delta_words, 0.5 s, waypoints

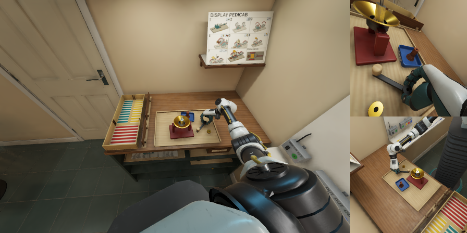R 228 695 566, -7 99 -9, -76 0 65, 19, tips 16 30 124, 24 63 125, 6 65 125, -10 40 62, -21 39 56. Camera 1551, 0 74 67, 100 0 0

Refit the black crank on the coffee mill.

R left 6 up 80 near 1 tipnear 5 cw 8 tipleft 5 close 15t501517495i498491498m500490497r500500496l500501496
